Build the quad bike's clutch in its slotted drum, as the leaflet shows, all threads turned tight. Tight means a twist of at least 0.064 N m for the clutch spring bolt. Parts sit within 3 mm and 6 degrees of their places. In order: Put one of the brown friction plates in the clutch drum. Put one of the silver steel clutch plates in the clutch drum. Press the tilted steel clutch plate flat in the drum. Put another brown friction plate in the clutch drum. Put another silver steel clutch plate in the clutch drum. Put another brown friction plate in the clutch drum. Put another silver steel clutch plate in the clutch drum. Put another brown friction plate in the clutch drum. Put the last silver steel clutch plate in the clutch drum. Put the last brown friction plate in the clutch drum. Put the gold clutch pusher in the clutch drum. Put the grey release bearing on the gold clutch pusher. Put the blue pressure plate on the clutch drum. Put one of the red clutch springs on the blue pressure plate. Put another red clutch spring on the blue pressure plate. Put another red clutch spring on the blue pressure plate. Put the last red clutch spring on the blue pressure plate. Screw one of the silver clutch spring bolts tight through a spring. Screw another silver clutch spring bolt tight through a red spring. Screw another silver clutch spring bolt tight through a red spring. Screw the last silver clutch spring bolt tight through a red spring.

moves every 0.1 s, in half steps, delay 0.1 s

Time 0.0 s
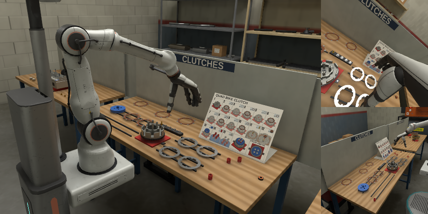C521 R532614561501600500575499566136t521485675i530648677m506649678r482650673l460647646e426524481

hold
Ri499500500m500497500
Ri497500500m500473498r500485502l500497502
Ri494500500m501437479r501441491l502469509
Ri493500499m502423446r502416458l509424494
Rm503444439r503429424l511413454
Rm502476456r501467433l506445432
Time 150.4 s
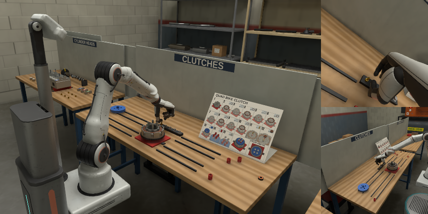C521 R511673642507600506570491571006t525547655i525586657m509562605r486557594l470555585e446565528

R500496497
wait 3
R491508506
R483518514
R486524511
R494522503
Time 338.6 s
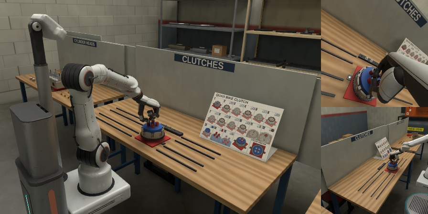C521 R488655602503600502582496557000t525552653i526581656m509562601r486557590l470556581e425559486

R499500499496540507500m500500496r500501496l501501497
R501500499493558513500i503482490m500500496r500501496l500501497
R501502499493562516500m500500496r500501496l500501497
R501502499496574518500m500500496r499501496l500501497
R503502497498596524500t502516491m500501496r499501496l500501497
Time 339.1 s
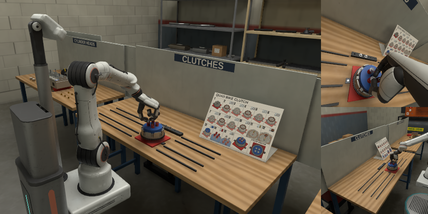C521 R488655602496600500596504529000t525552654i526580656m509562595r486558585l470557576e429558495

R500502497501608521500
R499502499500614511500t502517491m500502498r500502498l500501498
R497502500499618504500
R496500501499618501500
R496500501499618501500
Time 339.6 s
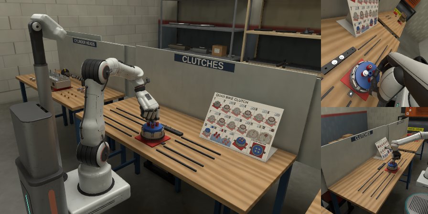C521 R487655602487598514570519431000t524552655i526580656m509564590r486560580l469559572e436560517

R497500503499618501500
R499500504499618501500
R500500503499618501500i503484491m500500499r499501499
R501500504500616503500
R503500503501610501500
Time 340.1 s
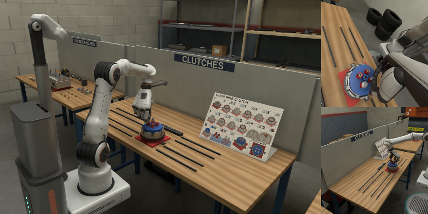C521 R487655602507598518469519407000t524552655i526580656m509564589r486560580l469559572e445566531

R503500503501594501500
R503500500501560501500
R504500499503526500500t501511495i502490495
R503500497503506500500t500502499i500498499
R503498497501480501500t500499500i500501500
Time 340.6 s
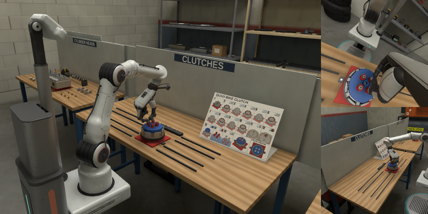C521 R487655603517598509416519449000t524552655i526580656m509564589r485561579l469559572e450567531

R503498494501440501500t500498500i500502500
R503496494501408501500t500497500i500502500
R503496494500392500500t500496500i500502500
R503498494499386499500t500496500i499505500m500499505r500499502l501498503
R503498494499382499500i499505500m500499508r500499505l500498505
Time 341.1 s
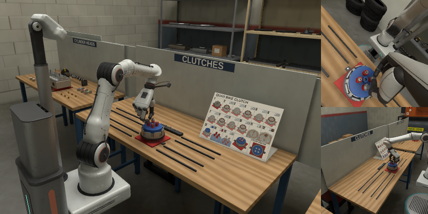C521 R487655603507598518460520410003t524549654i526583657m509564589r485561579l469559572e447566531

R503498494499382499500m500499508r501496507l501496506
R504498496499382499500i500501500m500500509r501498509l500498507
R504498496500382500500m500499508r500500506l501500505
R506496497500382500500m500500507r500500506l501500505
R504496499500384497500m500500503
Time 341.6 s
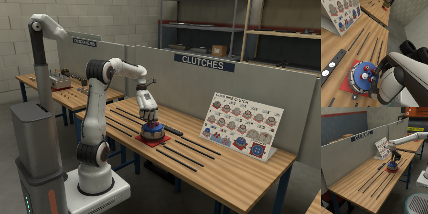C521 R487655602489598516555520419007t524546654i525588657m509562600r486557589l469555580e438561519

R501498499499386487500m500500502r500500503
R499500499500388477500t500503500i500497500r500500502l500500501
R497500500504398473500t500505500i500495500
R497500497507406473500i500495500
R499500496510424479500t500499500i501494500
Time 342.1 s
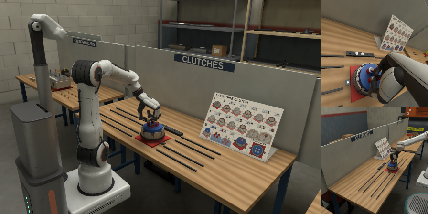C521 R488656602493600498598507519004t524549654i525586657m509561605r486557594l470555584e430558498

R500498497507454490500t500497500i501494500
R499498501504478496500t501501499i501497498r500500499
R499502501503498500500t501504498i501496497m500500497r500500497l501501498
R499502499499518504500t501507498i501495497m500500496r500500496l501501497
R499502499496540510500m500500496r500500496l501501496
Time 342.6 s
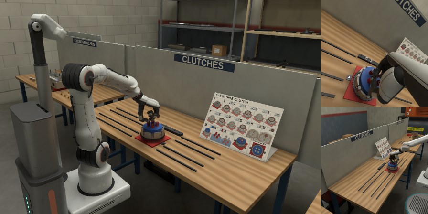C521 R488655602503600502584496555000t525550654i526581656m509561604r486557593l470556584e426559487

R500502500494554511500t500502500i500497499m500500497r499501497
R501502499494558514500i500496499l500500499
R501502499496570518500
R503502497498594524500
R500502497501610521500t500503499r500500499
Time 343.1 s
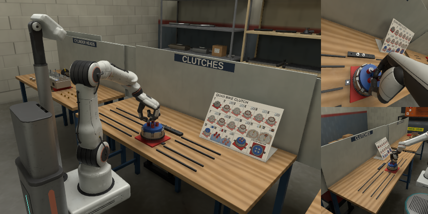C521 R488655602491600500599509508000t525551654i526580656m509562600r486558589l470557580e431558499

R497502497500614511500
R496502499499616504500
R494502500497618500500
R496502501497620500500
R497502503499618501500t501505498i501495497m500501499l501500499
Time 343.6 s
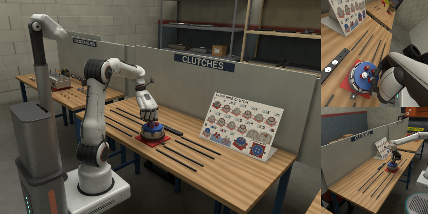C521 R487655602490598517553519418000t524551654i526580657m509561600r486558588l470556580e438561520

R497502503499616501500
R499502504500618503500i501494497m500500498r500501498
R500500503500616503500t501506497i501493496l500500499
R500500503501612501500m500500498
R501500501501594501500t502508497i502491496r500501499l500501499
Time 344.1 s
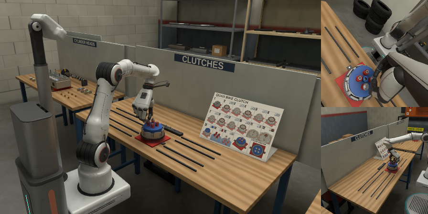C521 R487655603509598517459519411000t524552654i526581656m509562598r486558587l470557579e447567532

R503500500501560501500t501508497r500501498l501501499
R501500499501528501500t501505498i501494497r500500499l500500499
R503500497501510501500t500501499i500499499r500499500l500499500
Rt500499500i500501500m500500501r500499501l500499501
Rt500498500i500502500r500500501
